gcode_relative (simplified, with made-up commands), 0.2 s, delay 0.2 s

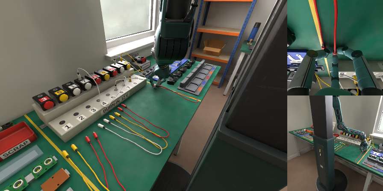R 308 -310 19, 32 1 -95, 43 89 16, 13, tips 0 -14 152, 12 7 152, -14 8 151. Base. Camera -50 304 442, 48 -66 -58, -80 -60 2

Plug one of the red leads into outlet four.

G91 G1 X1.8 Y0.4 Z3.6 A-0.3 B6.3 C0.0 S0.0
